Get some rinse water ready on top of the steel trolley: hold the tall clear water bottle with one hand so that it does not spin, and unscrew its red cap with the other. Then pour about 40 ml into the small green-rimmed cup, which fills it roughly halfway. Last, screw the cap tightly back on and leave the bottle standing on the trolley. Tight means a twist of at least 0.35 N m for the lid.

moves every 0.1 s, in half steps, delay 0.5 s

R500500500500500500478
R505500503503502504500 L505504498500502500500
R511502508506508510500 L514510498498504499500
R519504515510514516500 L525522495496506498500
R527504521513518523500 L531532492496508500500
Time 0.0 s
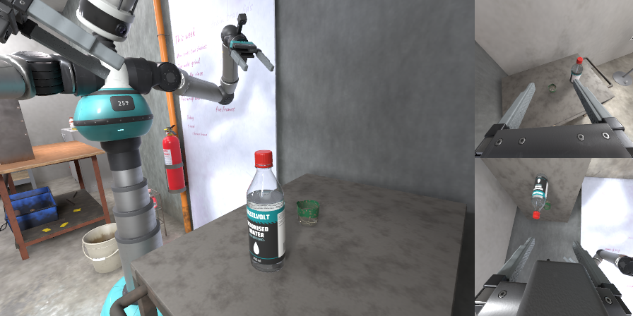C514 R454485341565556551437502578080e366486339 L520476432533559426410498457080e487491520

R531504523516522526500 L532540485496510500500
R532506521516522526500 L528544481495510497500
R529506522514522525500 L520544479495510497500
R529506522514524525500 L515546476496510500500
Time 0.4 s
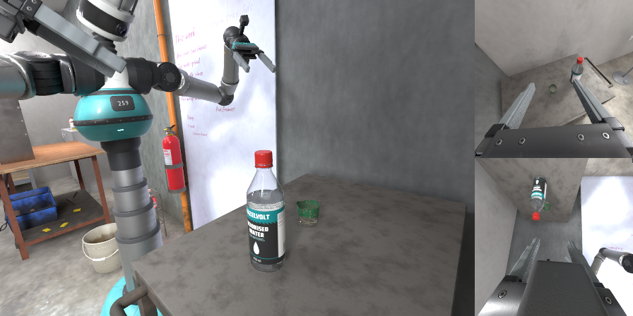C514 R456485342564558550440496580058e367486339 L522478432532558425409498459080e487492520

R527506521514526525500 L509546473496508500500
R526508518514526525500 L504546471496508498500
R526508518514526525500 L501546469496508498500
R526506518512526524500 L499544468495506497500
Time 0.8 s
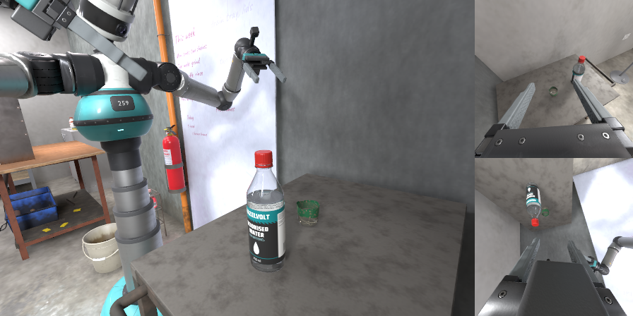C514 R462486347560565548456476587058e372483338 L528487429527555421406498466080e485497520

R525506517512528524500 L496544469496506500500
R523508517512528524500 L493544469496506500500
R523508517510528523500 L493544467496506498500
R523508517510528523500 L491544466496506498500
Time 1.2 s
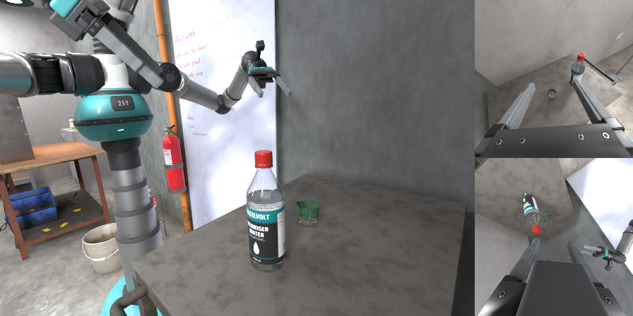C514 R469488351555571544479461590058e379480339 L530497422522553418404498473080e484501519

R521508516511530522500 L488542467496506498500
R521508516509530521500 L487542468498504499500e500512491
R519508515509530521500 L487542468498504499500e501512489
R520508513509530523500 L486542466496506500500
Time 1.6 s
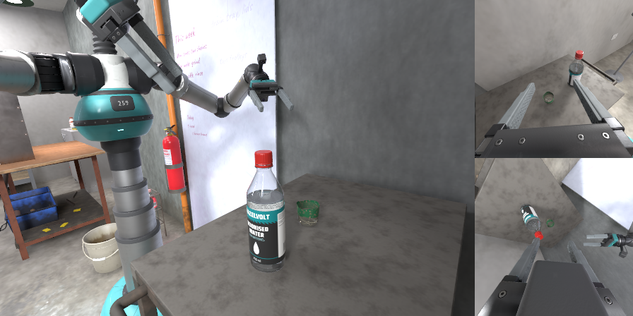C514 R473489355551576540503452588058e385477339 L529506416519550415403498477080e483505517

R519508512508530520500 L486540466
R518508514508532520500 L484540467498504499500
R516508513508532520500 L484540467496504498500
R517510511508532520500 L484542467496504498500
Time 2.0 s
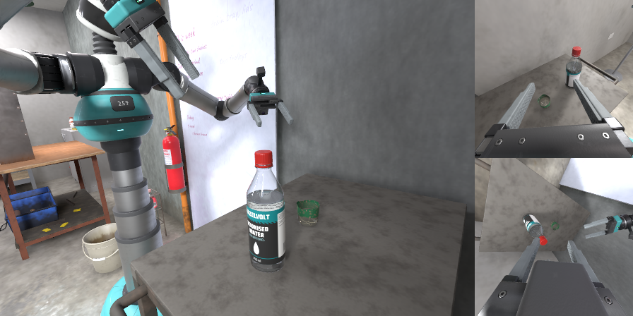C514 R478491358546581536530448580058e392474341 L527516409516548414402499481080e483508515

R517510511506532519500 L484540467498504499500
R515510510506532519500 L482540466498504499500
R513510509504532518500 L482538466497504501500
R511510508504534518500 L481540467497504501500
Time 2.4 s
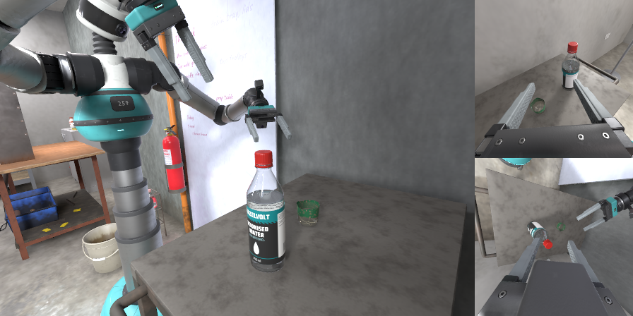C514 R482493361540586531556450566058e398471343 L524525401513546412401499485080e483513511

R511510508504534518500 L481540467498504499500
R511510508502534517500 L479540467498504499500
R511510508502534517500 L480538465496502498500
R510512507503534515500 L481538467496502498500
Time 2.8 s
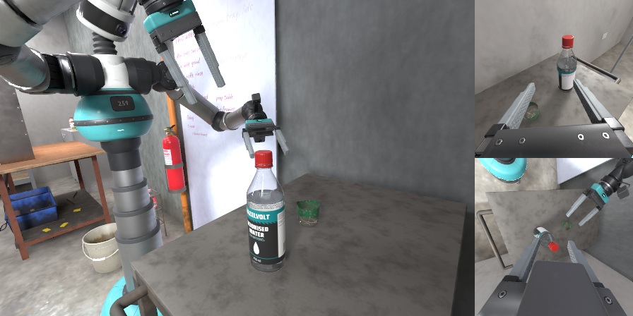C514 R486495364533591526579458545058e404468346 L519535392510544411401499489080e481519505

R509510505502532514500 L482536470498504499500
R507508504501528512500 L483530473
R504506505500522509500 L488524480
R501506503499516506500 L491518486500502500500
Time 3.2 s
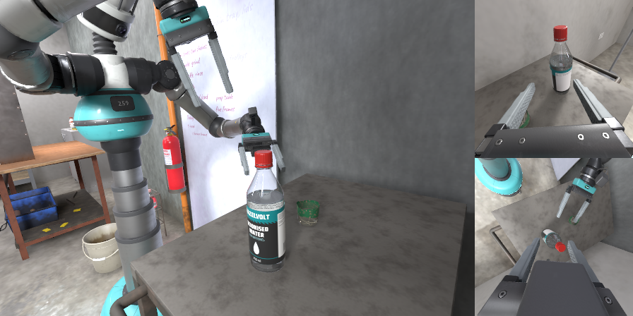C514 R489497366527594521593469521058e410465350 L515544385507542410400499492080e479525499

R502502501501508503500 L496508491
R502500501
hold
hold
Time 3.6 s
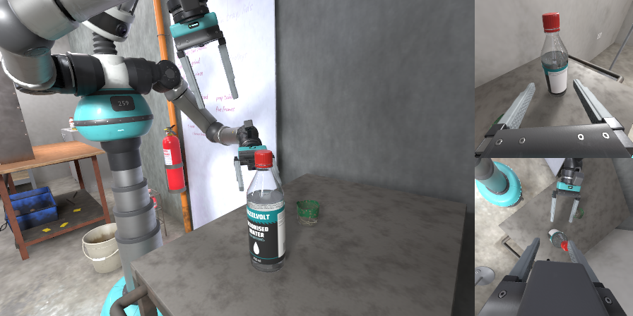C514 R491499367521596517598479499058e414464353 L511552378506541409400500494080e476530493

R502504501499506502500 L501506489
R504506502499516506500 L501512476
R505508503499526511500 L502518465
R505510503500532513500 L504520457
R505512503498534512500 L504522454
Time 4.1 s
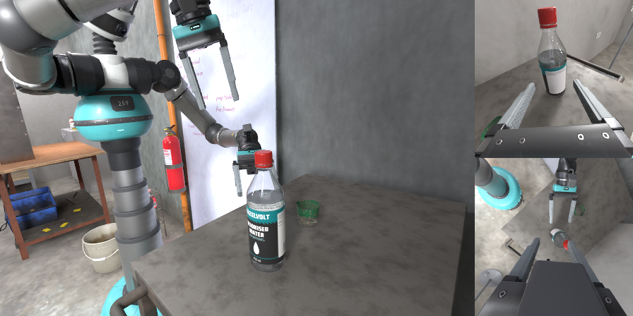C514 R491500367520597516598481493058e415463354 L510553377505541409400500495080e476531491

R504512502498534512500 L504522454
R502512501496534512500 L503522456
R504512502497534510500 L504520454
R502512501497536510500 L504520454
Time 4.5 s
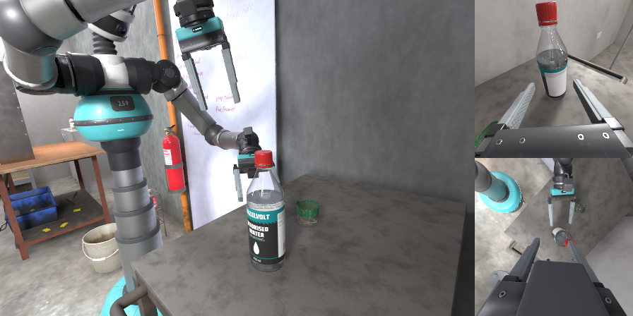C514 R492501368518597514598484485058e417463356 L510555373505541409400500495080e476532487

R500514500496536512500 L504520457
R500512500494536511500 L503516463500498500500
R500512500495534509500 L503512472
R498512499494530508500 L500510482
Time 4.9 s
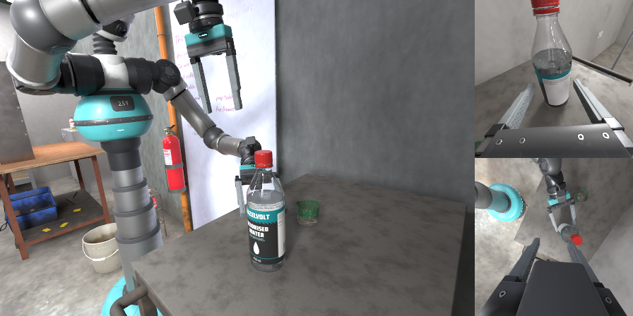C514 R493504368511599508591494458058e421462360 L511560362505541409400500495080e476533476

R498510499495524506500 L501506489
R500504500498514504500
L501500498
hold
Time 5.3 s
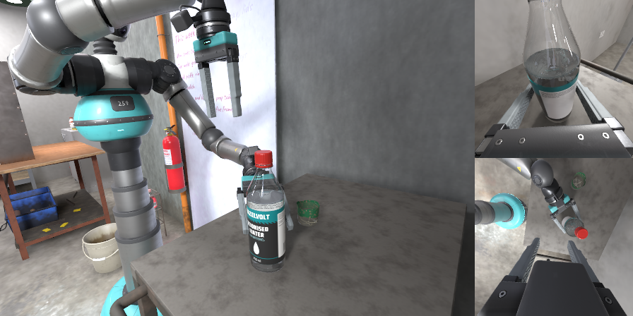C514 R493507369504600504576499435058e425462363 L512564353505541409400500494080e476533466

L500500500500500500495
hold
L500500500500500500495
hold
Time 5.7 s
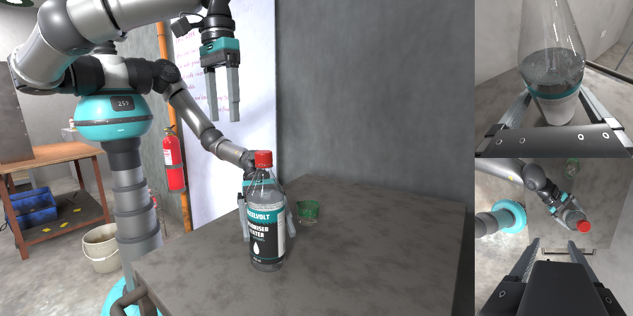C514 R493509368500600500563500423058e427462366 L512566350505541409400500494080e475533463

L502500501500500500495
hold
hold
L502500501500500500495
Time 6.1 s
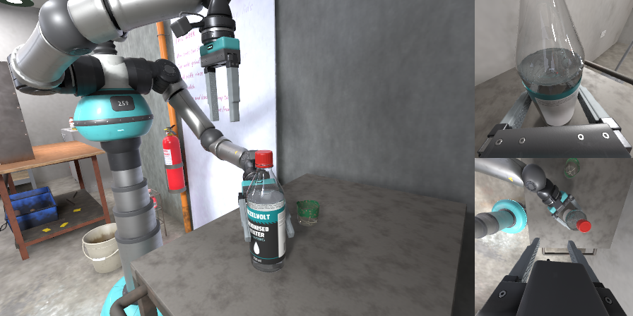C514 R493508369500600500563500422058e427462366 L512566350505541409400500494075e475533463

hold
hold
L502500501500500500495
hold
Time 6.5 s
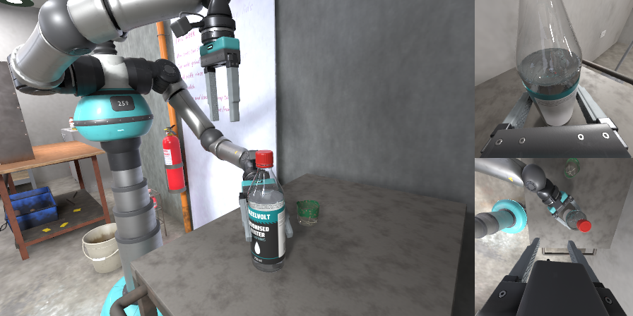C514 R493508368500600500563500422058e427462366 L512566350505541409400500494070e475533463

L500500500500500500505
L500496500
L500492500
L500478500500500500505
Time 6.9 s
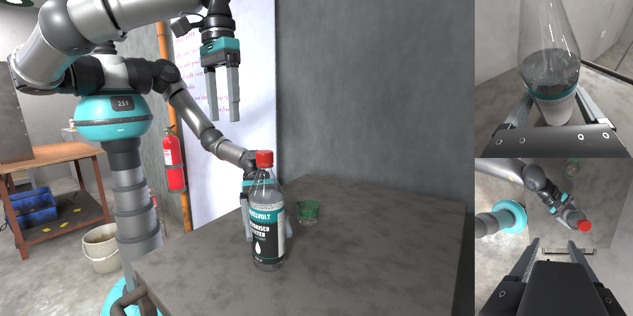C514 R493508368500600500563500422058e427462366 L512566350505541409400500494068e475533463

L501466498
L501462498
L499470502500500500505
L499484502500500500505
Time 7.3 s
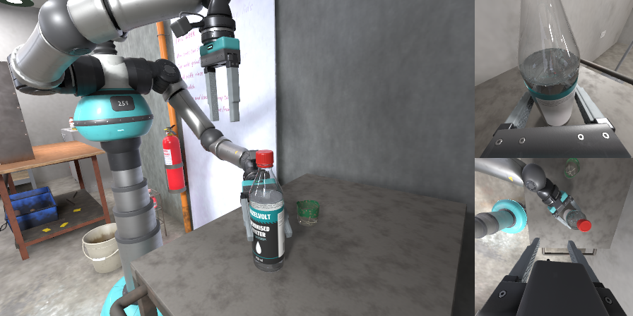C514 R493509368500600500563500422058e427462366 L512566350505541409400500494066e475533463

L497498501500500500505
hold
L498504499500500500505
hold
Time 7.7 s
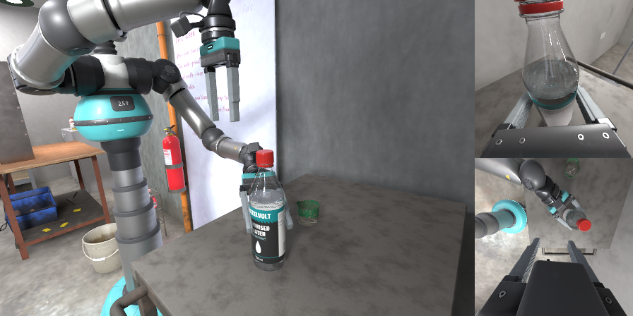C514 R493508368500600500563500422058e427462366 L512560350505541409400500494069e477532464

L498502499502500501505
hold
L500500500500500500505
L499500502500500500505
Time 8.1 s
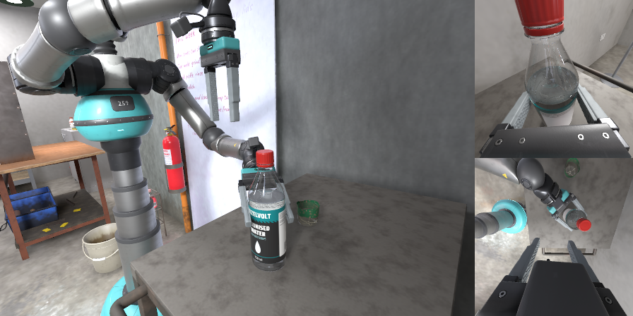C514 R493508369500600500563500422058e427462366 L512558350506540409400500494072e477532465

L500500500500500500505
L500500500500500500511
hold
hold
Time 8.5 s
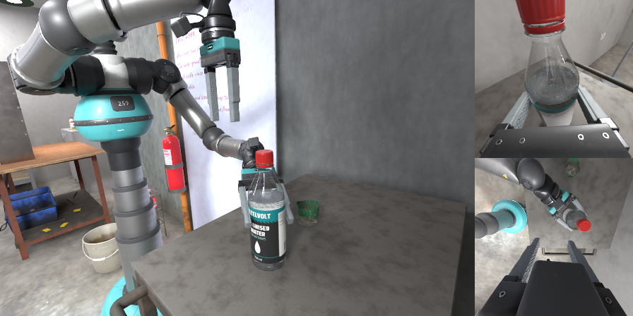C514 R493509369500600500563500422058e427462366 L512558350506541409400500494071e477532464

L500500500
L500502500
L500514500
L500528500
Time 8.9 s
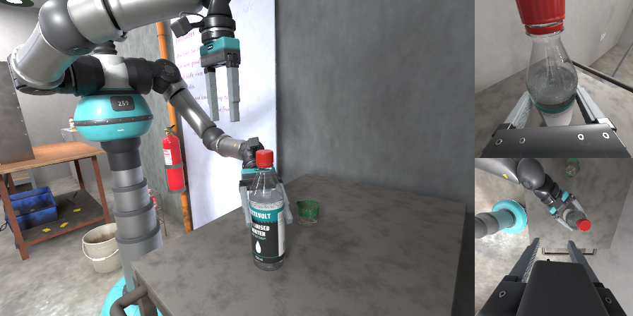C514 R493508369500600500563500422058e427462366 L512558350506541409400500494068e477532465

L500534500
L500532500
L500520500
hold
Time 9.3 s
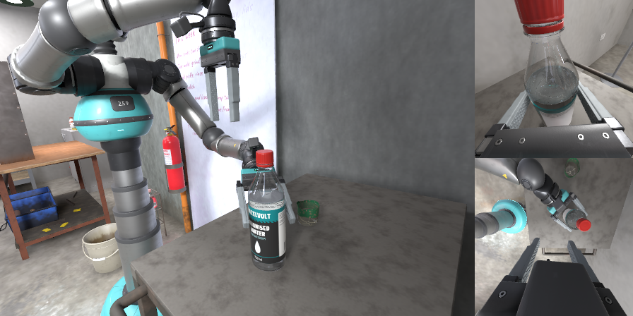C514 R493508369500600500563500422058e427462366 L512558350506540409400500494080e477532465

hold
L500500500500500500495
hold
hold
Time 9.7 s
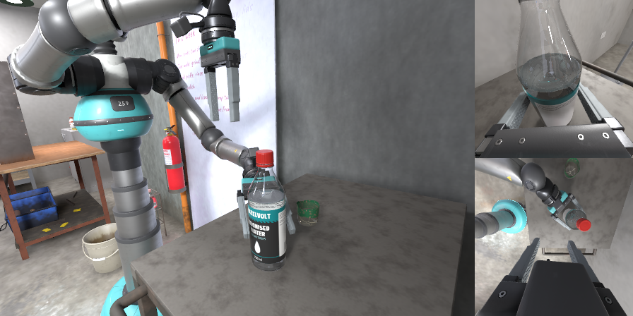C514 R493508368500600500563500422058e427462366 L512565350506540409400500494080e476533463

L500500500500500500495
hold
L500500500500500500495
hold
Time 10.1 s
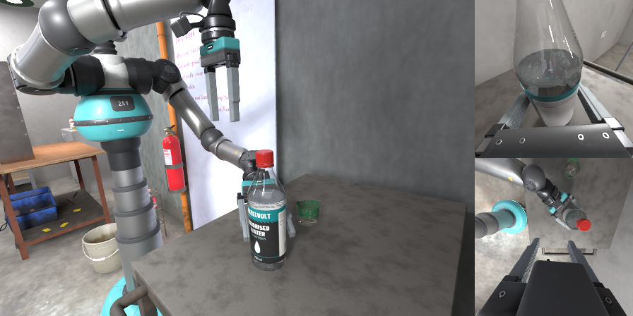C514 R493508368500600500563500422058e427462366 L512566350506540409400500494076e476533463

L500500500500500500495
hold
L500500500500500500495
hold
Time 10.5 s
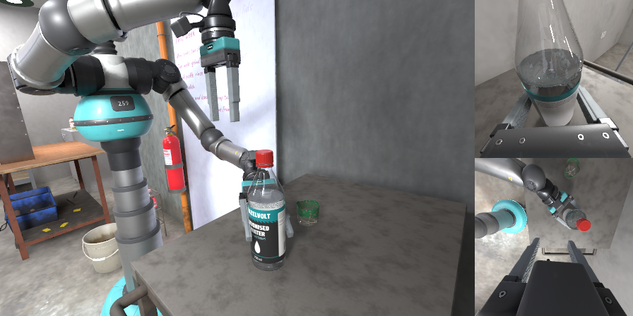C514 R493508369500600500563500422058e427462366 L512566350506540409400500494071e476533463

L500500500500500500505
hold
L500500500500500500505
hold
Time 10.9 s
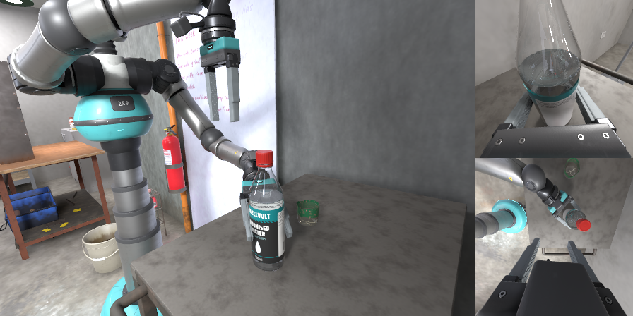C514 R493508369500600500563500422058e427462366 L512566350506540409400500494067e476533463

hold
L500496500
L500490500
L500478500
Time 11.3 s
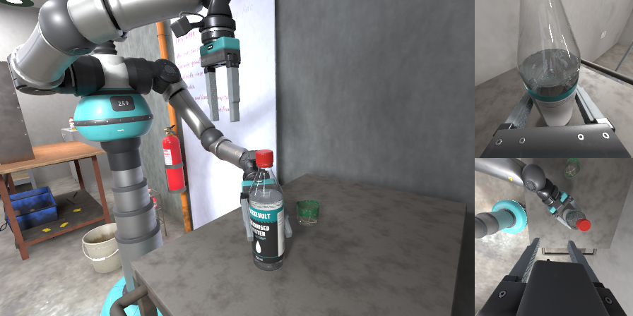C514 R493508369500600500563500422058e427462366 L512566350506540409400500494066e476533463

L501464498
L501462498
L502466501
L502476501
